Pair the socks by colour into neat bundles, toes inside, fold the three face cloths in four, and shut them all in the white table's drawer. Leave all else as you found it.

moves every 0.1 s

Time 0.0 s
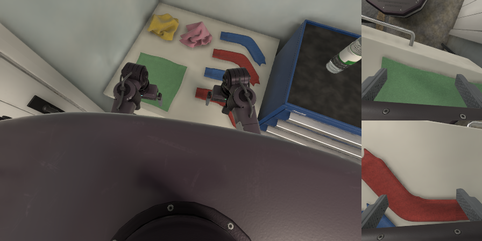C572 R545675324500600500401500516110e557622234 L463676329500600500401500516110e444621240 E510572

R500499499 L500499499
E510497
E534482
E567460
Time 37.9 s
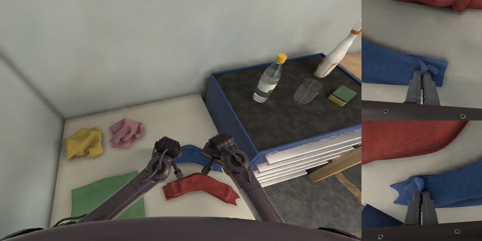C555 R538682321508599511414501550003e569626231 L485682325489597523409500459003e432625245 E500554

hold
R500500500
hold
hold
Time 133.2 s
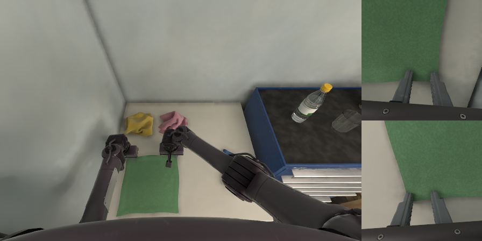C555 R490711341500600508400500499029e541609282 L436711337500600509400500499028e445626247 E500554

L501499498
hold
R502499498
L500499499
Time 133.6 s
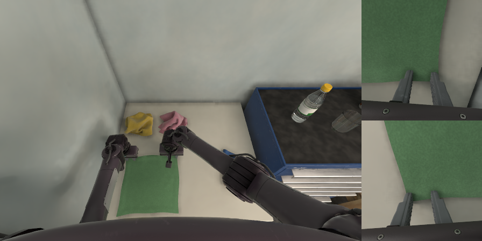C555 R490711340500600508400500499029e542609281 L436711337500600509400500499028e445626246 E500554

hold
R501500499 L501500499
R501501499 L501501499
R501502499
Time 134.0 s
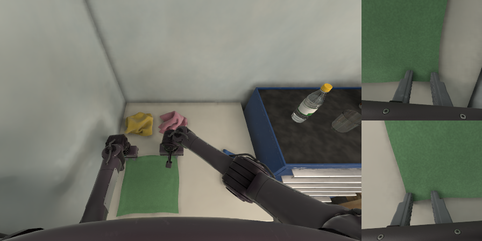C555 R490711340500600508400500499029e542609282 L436711337500600509400500499028e445626247 E500554

L500501499
L500502500
L501502500499500500500
hold
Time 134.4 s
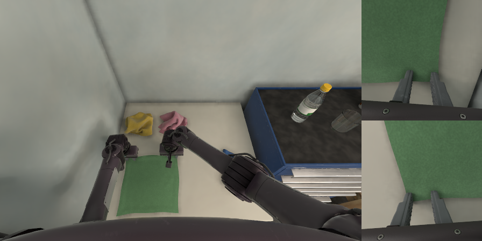C555 R490711341500600508400500499029e541609282 L436711338500600509400500499027e445626248 E500554

R501502499501500500493 L501501499500501500495
R500502499 L502502499
R499501498500500500490 L503502499500500500490
R498501498 L504502499500500500490
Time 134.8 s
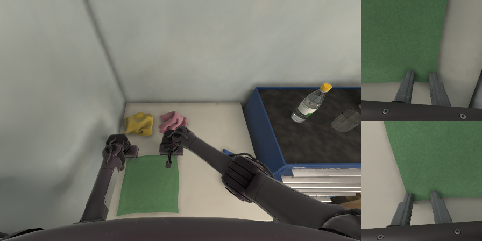C555 R490711341500600509400500500025e541609282 L436711338500600509400500500018e445626248 E500554

R498502499500500500490 L503502499500500500495
R499501499500500500493 L503502498
R499502498500500500492 L503502498500500500495
R499502498500500500496 L504502498
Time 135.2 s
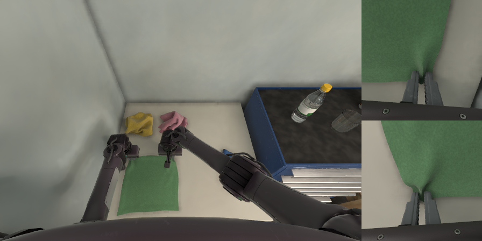C555 R488711341500600509400500500007e539608282 L437711338500600509400500500009e445626248 E500554

R500502498500500500497 L504502498500500500497
R500502499
R500501498
hold
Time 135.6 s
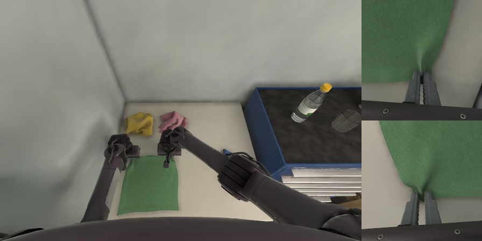C555 R487711341500600509400500500009e539608282 L438711338500600509400500500005e445626248 E500554

R501502498500500500497 L501502498500500500503
R502502499500500500504
R502501499500500500495 L501502498499500501495
hold
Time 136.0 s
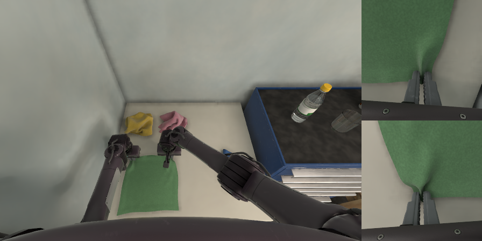C555 R487711341499600509400499499005e538608283 L438711338500600509400500500006e445626248 E500554

L501502499500500500500
hold
hold
R503501498
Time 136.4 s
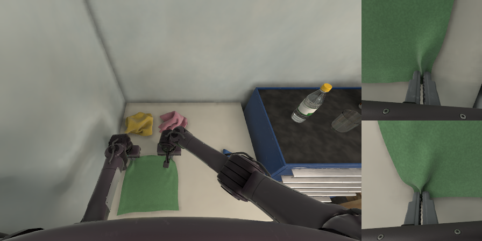C555 R487711341499600509400499499003e538608282 L438711338500600509400500500004e445626248 E500554

L501501498
hold
hold
hold
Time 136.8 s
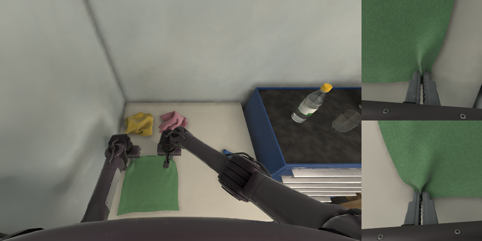C555 R487711341499600509400499499003e539608282 L438711337500600509400500500004e446626247 E500554

R503492495502500499500 L500492494502499501500
R503483490504500499500 L500483489504498502500
R503479486505500499500 L501479486505498502500
R503478485506500500500 L501478485505499502500
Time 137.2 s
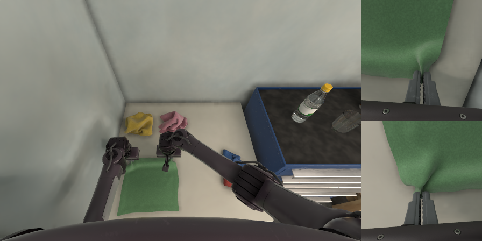C555 R488704336500599515400500500003e548613277 L439704333498599515400498497004e446626238 E500554

R503480485506500500500 L500480485505498502500
R502481485505500499500 L500481485505498502500
R501482484505500499500 L501482485505498501500
R501483483506500500500 L500483484505498501500
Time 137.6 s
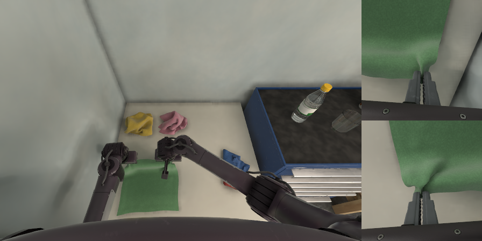C555 R488696330500597523400501500003e558617272 L439696327495597522400497494004e445626226 E500554

R502484482506500500500 L500484482506498501500
R502484482505500500500 L501484481506499501500
R502485481505500500500 L501485481505499501500
R501486481505500499500 L500486481505498501500
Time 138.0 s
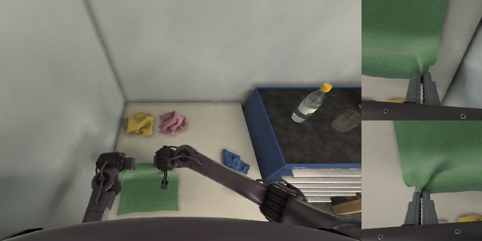C555 R488689322500595531400500500003e566619268 L439689319494595530400496492004e444623214 E500554

R501487480505500499500 L500486480505498501500
R501487479505500500500 L500486479505498501500
R501489478505500500500 L500489478505498501500
R501491478505500500500 L501492478505499501500
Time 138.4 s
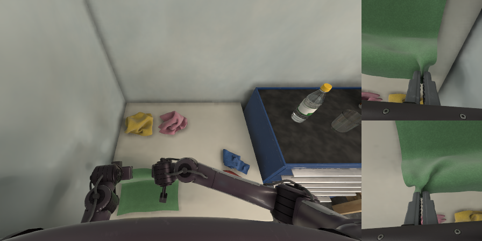C555 R488684313501592538400501500003e572618268 L439684310492592537401496489004e443618202 E500554

R501497478505500500500 L501498478505499501500
R501503479505500500500 L500503479505498501500
R501508479505500500500 L500508479505498500500
R501511478505500500500 L500511478505499500500
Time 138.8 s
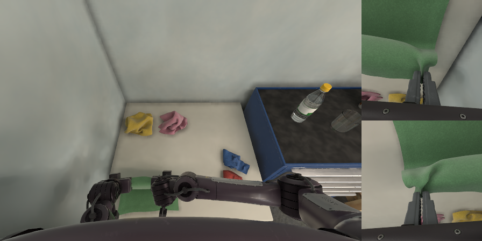C555 R489686304500589546400500500003e575615273 L439686301491589544401497487004e443612191 E500554

R501513478505500500500 L500512478505498501500
R501513479505500500500 L500512479505498501500
R501513481505500500500 L500513481506498501500
R500513481505499500500 L500514482506498500500
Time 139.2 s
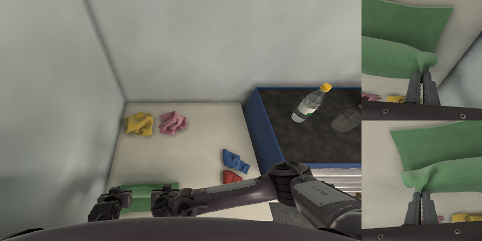C555 R489692295500585552400500500003e572611280 L439692292489585551401497484004e444606184 E500554

R501515481505499499500 L500515481506498500500
R501515482505500499500 L500515482506499501500
R501515483506500500500 L501515483506499501500
R501516483506500500500 L501516484506498500500
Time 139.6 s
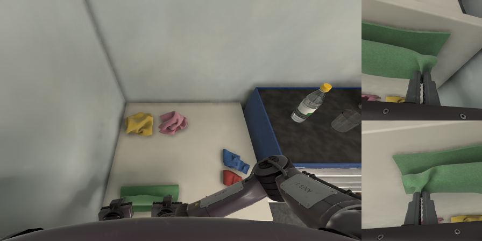C555 R489699288500580560400501500003e563610283 L439699285488580558402498482004e445602180 E500554

R501518485505500500500 L500517484505498500500
R501519486505500500500 L500518486505498500500
R502519487505500500500 L501519488505498500500
R502518489504500500500 L501518489505499500500
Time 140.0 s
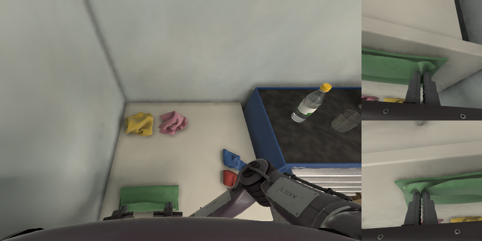C555 R489707283500575566400500500003e554612281 L440707280487576564402500479004e446602180 E500554

R501511493 L500511492
R501504496501499499500
L500504496
hold
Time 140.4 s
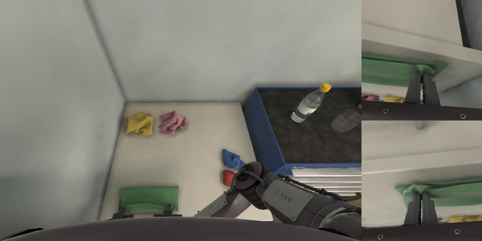C555 R489708282500573568400500500003e550613280 L439708279486574566402501479004e446602181 E500554

R502502498 L500502497499499501500
R501494499 L499494498
R501485501500500500500 L499485501500500500500
R501480504501500500500 L499479505501500500500
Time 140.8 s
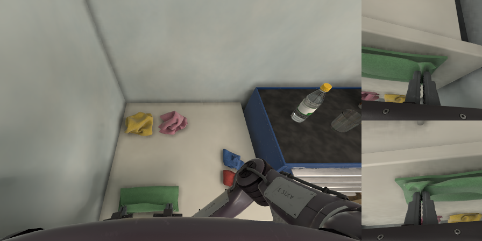C555 R489704282500573568400500500003e552612282 L439704280486574566402500479004e446600179 E500554

R500478507502500500500 L500478507502500501500
R501479508502500500500 L500480507502500501500
R501481509502500500500 L500481509502500501500
R501483511 L501483511
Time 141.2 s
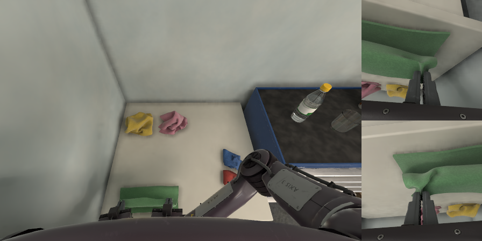C555 R489695286500572570400500500003e554608286 L439695283485572568402500479004e446598177 E500554

R501484513502500499500 L501483513501500500500
R501484515 L500483515502500500500
R500484516501500500500 L500485516
R501486518502500500500 L501486517501499501500
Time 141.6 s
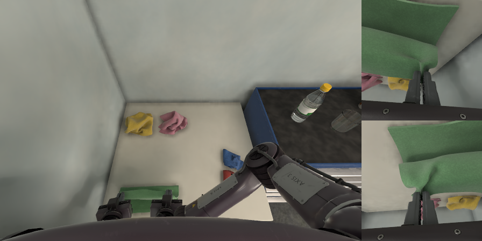C555 R489688294500570571400500500003e557605290 L439689290485571569402500479004e446599178 E500554

R501488518 L501487518501499501500
R501489519502500500500 L500489519502500501500
R501490520 L500491520
R501491522502500500500 L500491523502500500500
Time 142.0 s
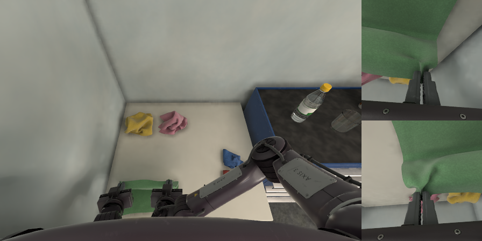C555 R489684303500569573400501500003e560602292 L439684300485569571402500479004e447602181 E500554

R500492523502500500500 L500492523502500500500
R501494519502500500500 L500494518502500501500
R501496512502500500500 L500496511502500501500
R501501501502500500500 L501501501
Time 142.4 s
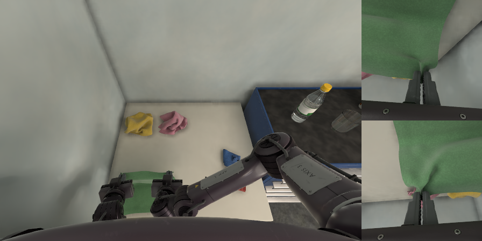C555 R489682310500567574400501500003e562600294 L439682306485567573402500479004e447607185 E500554

R500506490502500500500 L500506491502499501500
R501511483502500500500 L500511483
R501514479502500500500 L500514479502500500500
R501515479 L500515479502500500500
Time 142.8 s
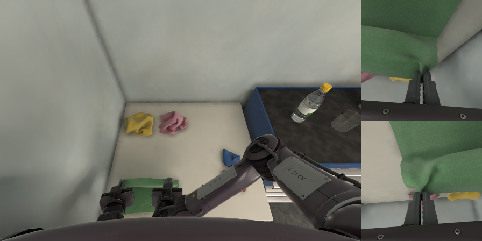C555 R489687303500565576400500500003e557601293 L439688300484565574402500479004e447604183 E500554

R500515481501500500500 L500515481502500501500
R501515482502500500500 L500514483502500501500
R501514484 L500513483
R501514484501500500500 L500514484501500500500
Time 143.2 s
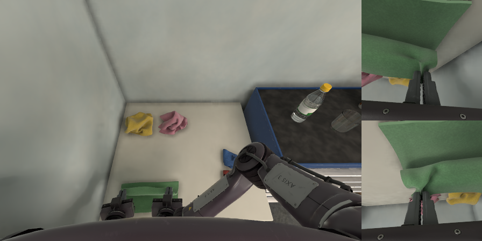C555 R489694296500563578400500500003e551605290 L439694292484563576402500479004e447602181 E500554

R501514484502500500500 L500514484502500501500
R501514484 L500514484
R501514484 L501514484501499500500
R501514484 L501514485
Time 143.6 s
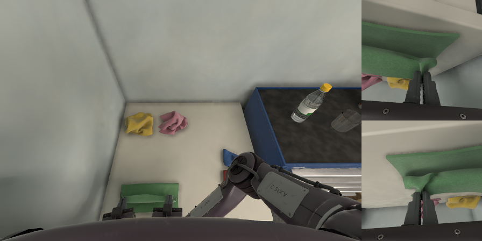C555 R489701289500562579400500500003e546608285 L439701286484562577402500479004e447602181 E500554

R501513485 L500513486
R501508491 L500508491
L500502496
R501500499
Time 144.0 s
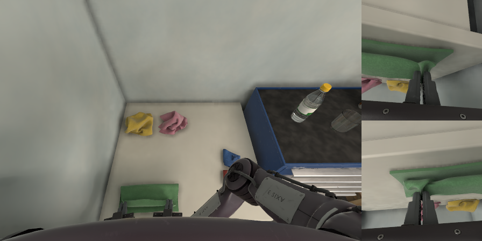C555 R489704286500562579400500500003e544611281 L439704283484562577402500479004e447602181 E500554

hold
hold
R503499499500500500510 L499499499500500501510
R504499498500500500514 L498499498500500501513
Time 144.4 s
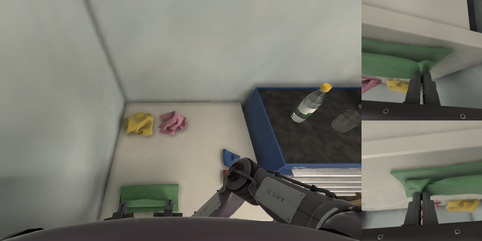C555 R489704286500562579400500500003e544611282 L439703283484562577402500479004e447602181 E500554

R505500498 L497499498
R505500498501500499523 L496499498500500500522
R505499499 L496499498
R503499498 L499500498
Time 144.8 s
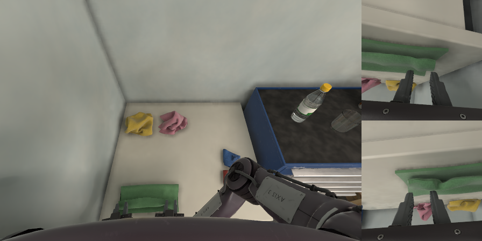C555 R491703285501561579400501500026e545611282 L437703282484562577402500479026e446602181 E500554

hold
L500499499
R501499499
hold
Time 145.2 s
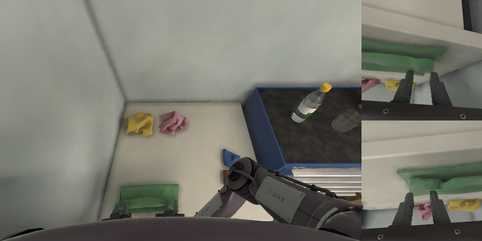C555 R491703285501561579400501500026e545610282 L437703282484562577402500479026e446602180 E500554

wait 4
R500500500
hold
hold
hold
R501498490497500500500 L502498490499500500500
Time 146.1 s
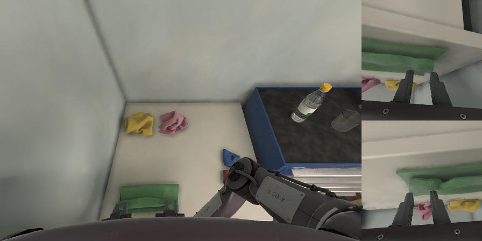C555 R491704285501561579400501500026e545610282 L437703282484562577402500479026e446602180 E500554

R501496481495500500503 L504496481497500500503
R502494480495500501500 L504494479497500499500
R502493483495500501504 L503493483497500499504
R503493489494500500500 L503492489496500499500
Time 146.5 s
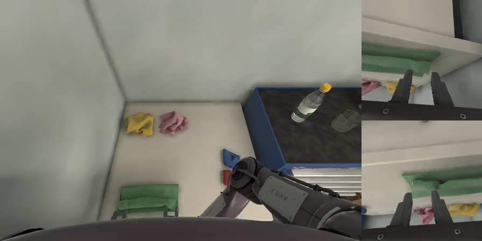C555 R492701278500568574400500500030e548611283 L438701275484566574402500479030e446596176 E500554

R503493495494500499500 L503492495495500499500
R504492498493500500500 L503491499494500499500
R505490499492500500500 L503490500494500499500
R506489500492500500500 L503489501494500499500
